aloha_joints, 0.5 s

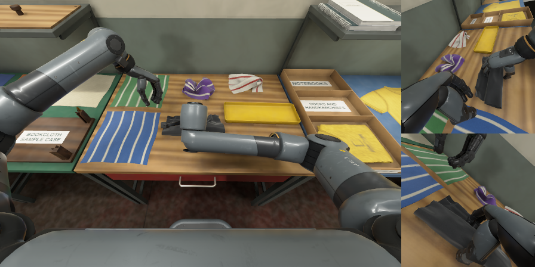R joints 49 31 -70 114 18 -89 84, 506 39 797, 0 0 -100, 100 3 0, 58, tips 17 10 124, 27 85 125, 6 84 125, -16 84 121. L joints 53 63 -42 99 96 -80 2, 563 188 897, -40 0 -92, -64 71 28, 21, tips 17 -28 124, 25 -66 125, 6 -66 125, -14 -66 121. Torso joints 562. Base. Head 0 55. Camera 122 0 1306, 57 0 -82, 0 -100 0
[0.921, 1.091, -0.737, 1.735, 1.675, -1.395, 0.044, 0.22, 0.017, -0.028, 0.124, 0.025, -0.066, 0.125, 0.006, -0.066, 0.125, -0.014, -0.066, 0.121, 0.847, 0.544, -1.229, 1.992, 0.322, -1.561, 1.461, 0.60, 0.017, 0.010, 0.124, 0.027, 0.085, 0.125, 0.006, 0.084, 0.125, -0.016, 0.084, 0.121, 0.562, 0.000, 0.000, 0.000, -0.001, 0.959]

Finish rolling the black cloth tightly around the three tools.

[0.921, 1.091, -0.737, 1.735, 1.675, -1.395, 0.044, 0.22, 0.017, -0.028, 0.124, 0.025, -0.066, 0.125, 0.006, -0.065, 0.125, -0.014, -0.066, 0.121, 0.846, 0.544, -1.229, 1.991, 0.323, -1.561, 1.461, 0.47, 0.017, 0.018, 0.124, 0.027, 0.082, 0.125, 0.006, 0.079, 0.125, -0.015, 0.076, 0.121, 0.562, 0.000, 0.000, 0.000, -0.001, 0.959]
